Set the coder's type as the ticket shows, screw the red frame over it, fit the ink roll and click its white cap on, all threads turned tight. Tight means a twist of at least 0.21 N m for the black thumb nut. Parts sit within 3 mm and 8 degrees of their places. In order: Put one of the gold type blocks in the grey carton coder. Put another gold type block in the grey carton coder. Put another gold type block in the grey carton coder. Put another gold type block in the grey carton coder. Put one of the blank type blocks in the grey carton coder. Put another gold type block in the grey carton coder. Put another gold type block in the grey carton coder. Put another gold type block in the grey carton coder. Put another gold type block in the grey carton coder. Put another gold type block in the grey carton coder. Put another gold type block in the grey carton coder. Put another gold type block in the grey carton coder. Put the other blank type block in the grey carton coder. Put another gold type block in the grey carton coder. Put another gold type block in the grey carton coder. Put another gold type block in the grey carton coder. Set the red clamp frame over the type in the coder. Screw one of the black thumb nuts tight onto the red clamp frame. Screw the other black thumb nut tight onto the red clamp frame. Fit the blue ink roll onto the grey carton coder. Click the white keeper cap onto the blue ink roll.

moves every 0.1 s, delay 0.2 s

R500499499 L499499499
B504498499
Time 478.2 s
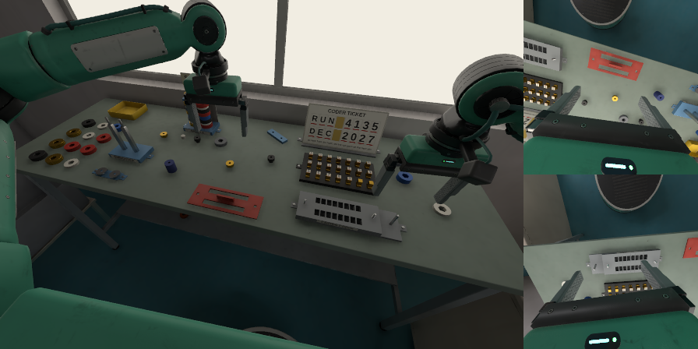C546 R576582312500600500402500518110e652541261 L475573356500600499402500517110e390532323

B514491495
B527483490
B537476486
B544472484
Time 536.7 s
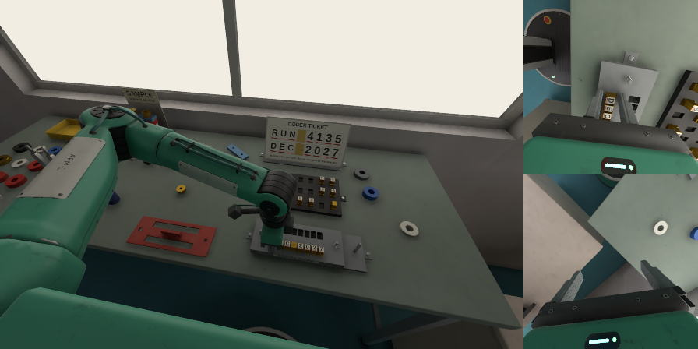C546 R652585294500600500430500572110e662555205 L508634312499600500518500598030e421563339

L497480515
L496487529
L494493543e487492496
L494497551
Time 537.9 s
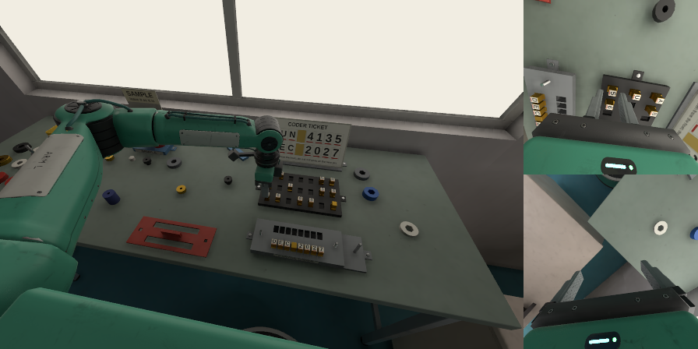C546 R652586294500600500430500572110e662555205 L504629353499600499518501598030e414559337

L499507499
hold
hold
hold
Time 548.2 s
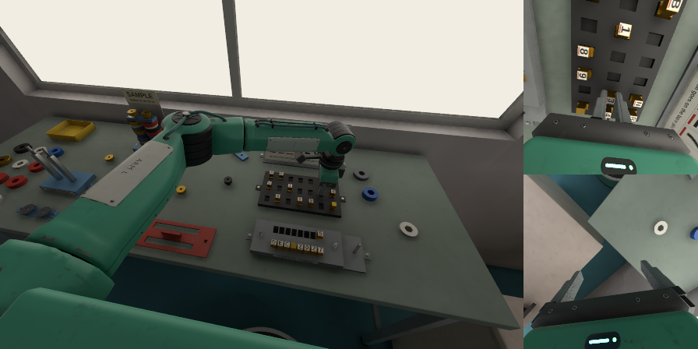C546 R652586294500600500430500572110e661555205 L551633359499600500518500598015e461565338

L487484469e485490503
L483492458e482491504
L480496452
L479497450
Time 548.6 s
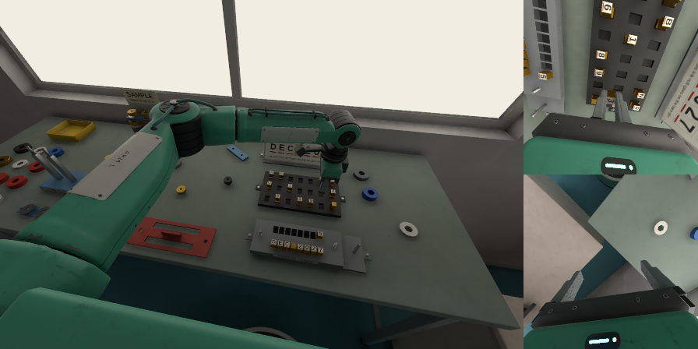C546 R652586294500600500430500572110e661556205 L548623351500600500518500598015e456559339

L480497450
L482499454500500501500e492498501
L487506465e498501500
L493513477e501506500
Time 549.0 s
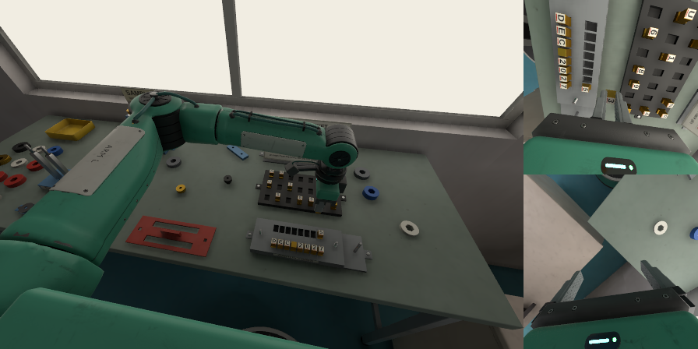C546 R652585294500600500430500572110e661555205 L540621330500600501518499598015e448556340

L498518488
L500518495
L500511498
hold
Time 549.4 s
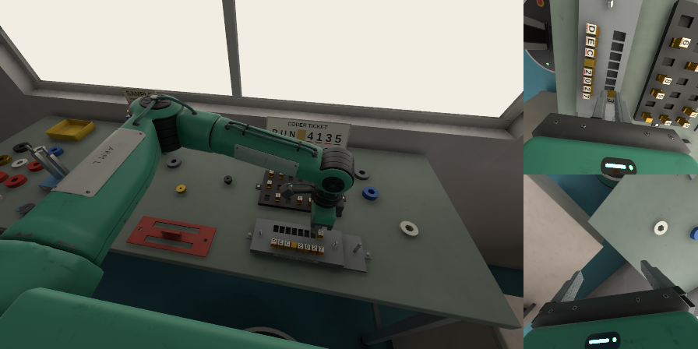C546 R652585294500600500430500572110e661555205 L536625320499600501518499598015e448558341

hold
hold
hold
L499500500499500499500
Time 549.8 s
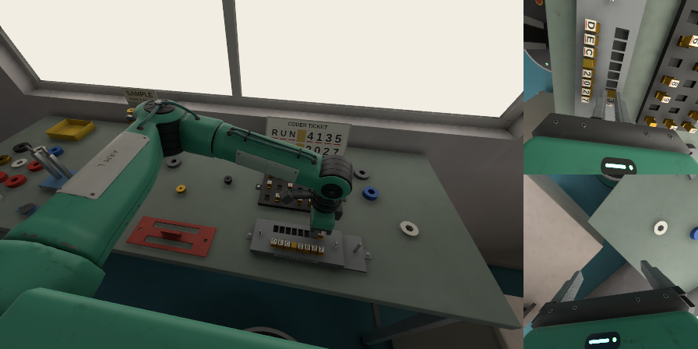C546 R652585294500600500430500572110e661555205 L537629319499600501518499598015e448560340

L499501499
L499502499
L499503499
L499504499
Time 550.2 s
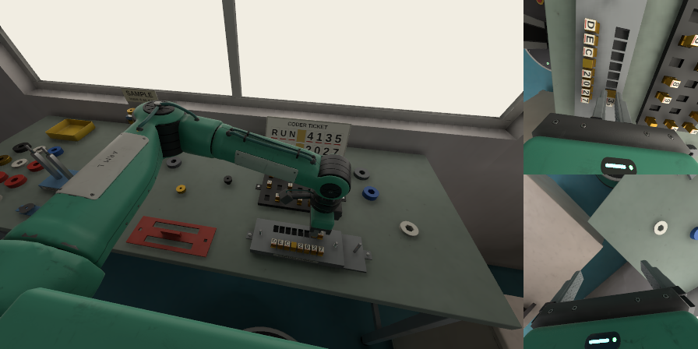C546 R652585294500600500430500572110e661555205 L537630319499600500518500598015e448561340

L499503499
L499503499
L499503499
L499504499
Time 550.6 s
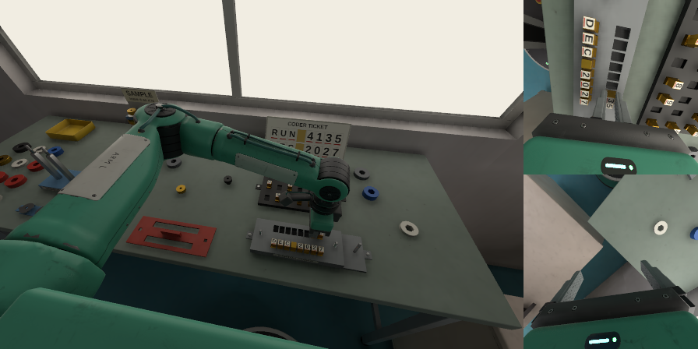C546 R652585294500600500430500572110e661555205 L537632319499600500518500598015e448562340

L499503500
L499501500
hold
hold
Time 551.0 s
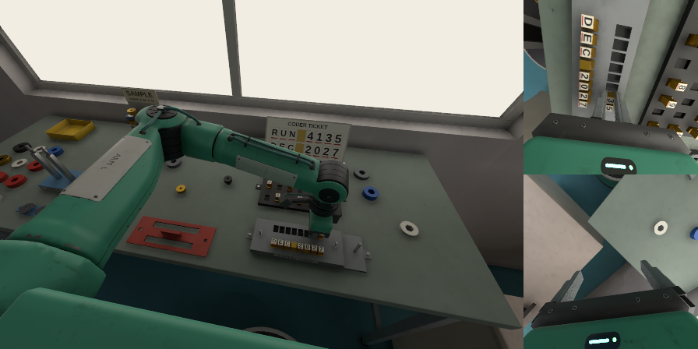C546 R652585294500600500430500572110e661555205 L537634319499600500518500598015e448563340

L499499499500500499515
hold
hold
hold
L499494500
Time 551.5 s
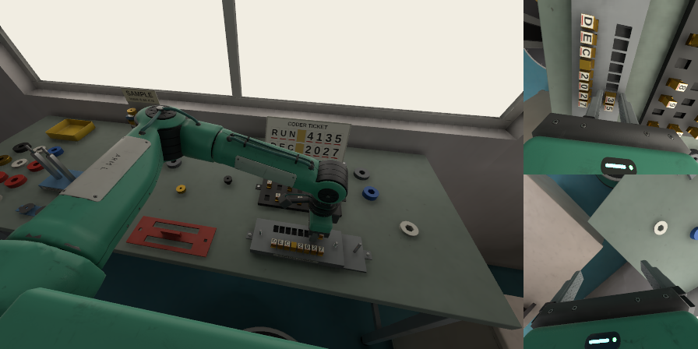C546 R652585294500600500430500572110e661555205 L537634319500600500518500598030e448563340

L499483500
L498477504
L495479511
L492485523501500501500
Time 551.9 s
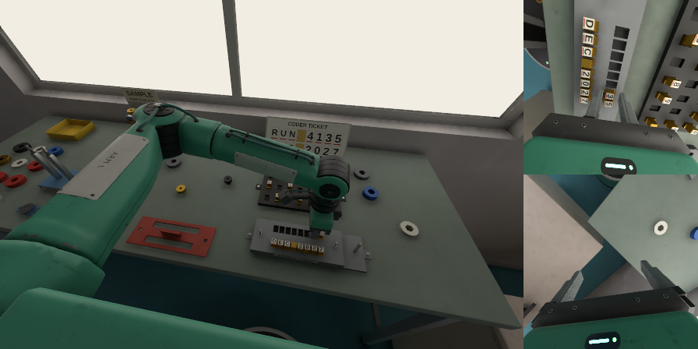C546 R652585294500600500430500572110e661555205 L537629320500600500518500598030e447562340

L489493535e487492501
L487497543
L485499547
L484499548
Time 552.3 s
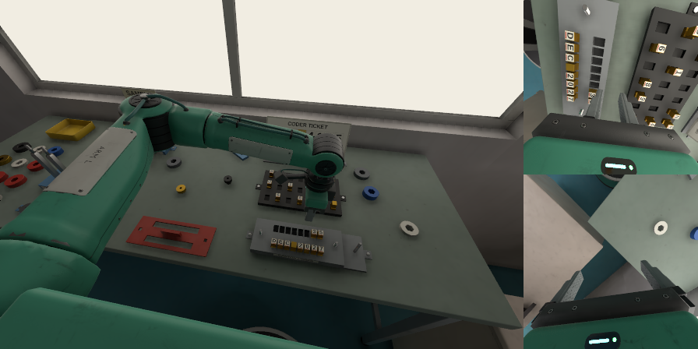C546 R652585294500600500430500572110e661555205 L533624332499600500518500598030e443557341

L485499548
L486500544e495498500
L488502537e498499500
L491507526
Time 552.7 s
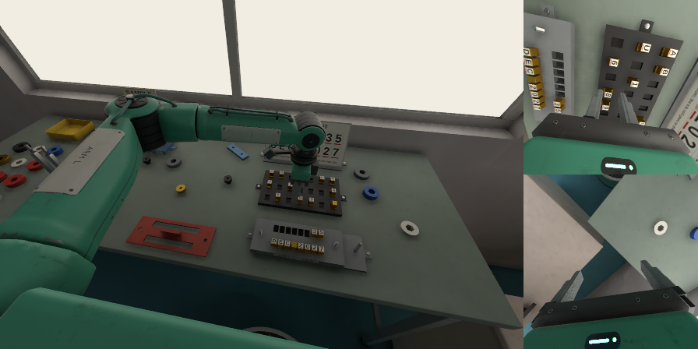C546 R652585294500600500430500572110e662555205 L527624353499600500518501598030e436558341

L494516514
L497520506
L498520501
L499514499
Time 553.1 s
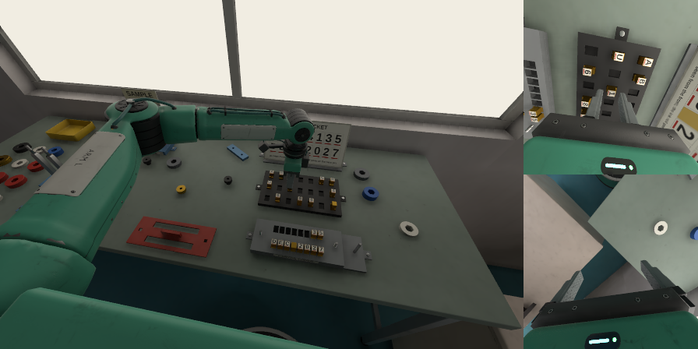C546 R652586294500600500430500572110e662555205 L524629363499600500518500598030e435560341

hold
hold
hold
hold
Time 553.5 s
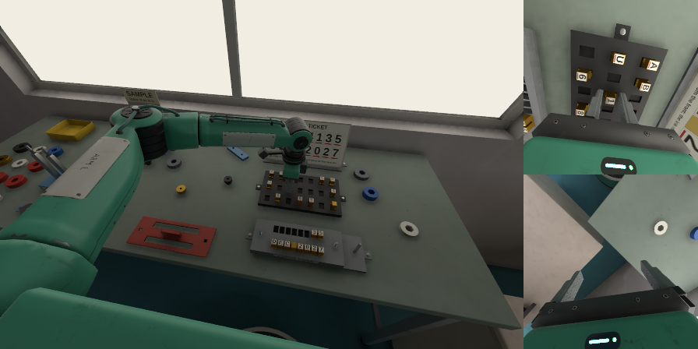C546 R652586294500600500430500572110e661555205 L524635364499600500518500598030e435564340

hold
L500500499500500500479
hold
hold
hold
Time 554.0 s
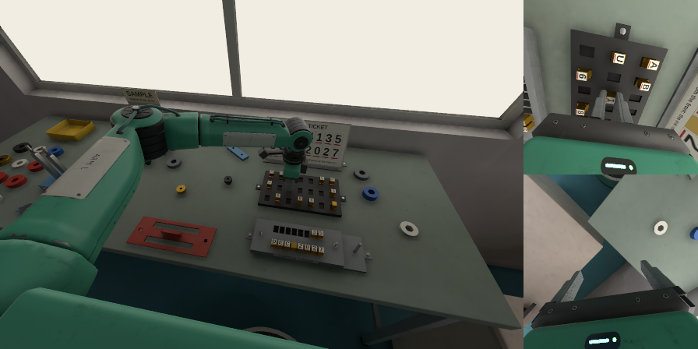C546 R652586294500600500430500572110e662555205 L524635364499600500518500598016e436564340

L499497499
L499486499500500500494
L499475498
L500472491
L502475481e501484501
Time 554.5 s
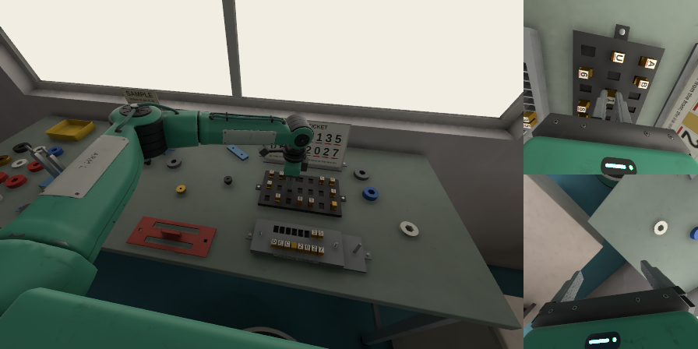C546 R652586294500600500430500572110e661555205 L524631363499600500518500598015e435563340

L505484466
L506492454
L507497447
L507497446e510499501
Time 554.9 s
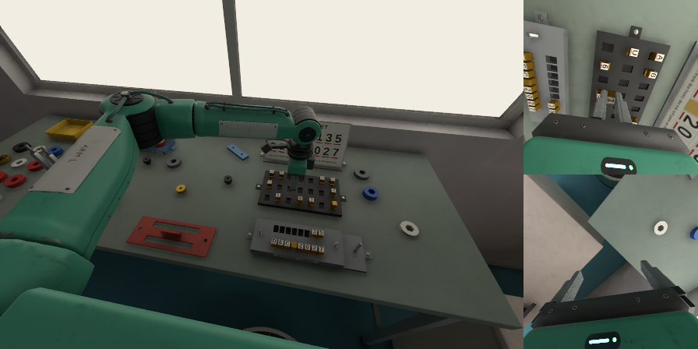C546 R652585294500600500430500572110e661555205 L526622352499600500518500598015e435556341

L507498446e514497500
L507499449
L506506462
L505512475
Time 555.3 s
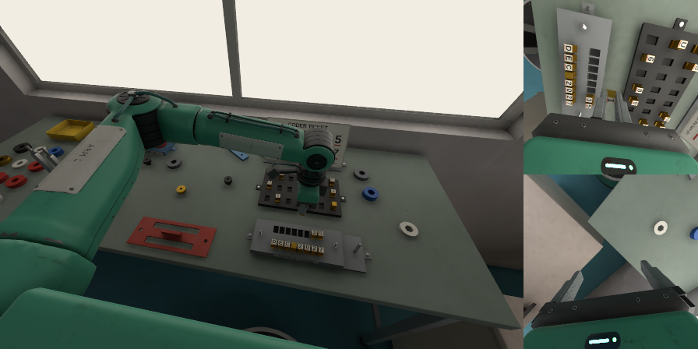C546 R652586294500600500430500572110e662555205 L530622329499600501518499598015e438556341

L503517487
L502518495
L501511499
hold
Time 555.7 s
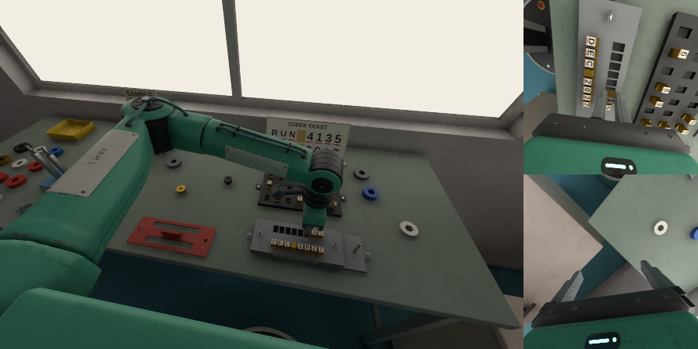C546 R652586294500600500430500572110e661555205 L532628320499600500518500598015e443559341

hold
hold
L499500499
L499501499
L499502499
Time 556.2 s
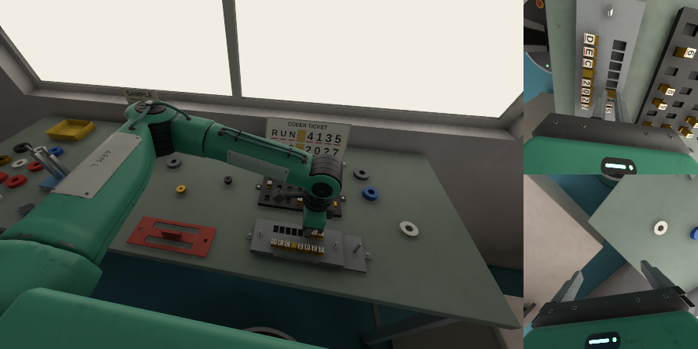C546 R652586294500600500430500572110e661555205 L532630320499600500518500598015e444561341

L499503499
L499503499
L499503499
L499503499
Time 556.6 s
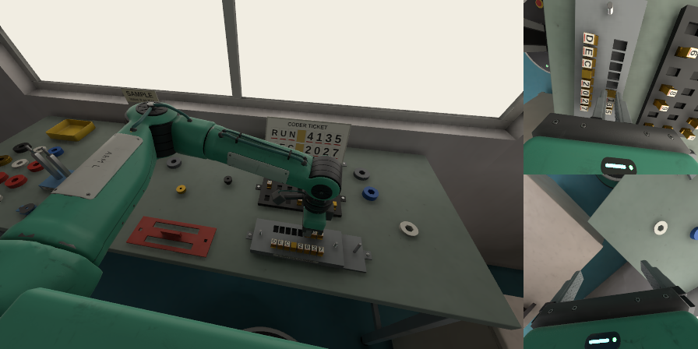C546 R652586294500600500430500572110e661555205 L532631320499600500518500598015e444562341

L499503499
L499503500
L499503500
L499502499
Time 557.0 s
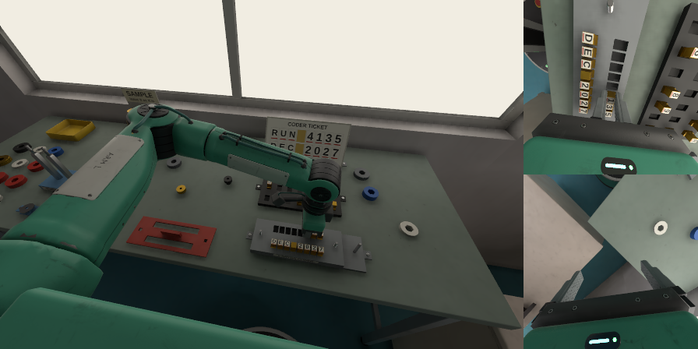C546 R652586294500600500430500572110e661555205 L532633320499600500518500598015e444563341

hold
hold
hold
L499499499500500500515
hold
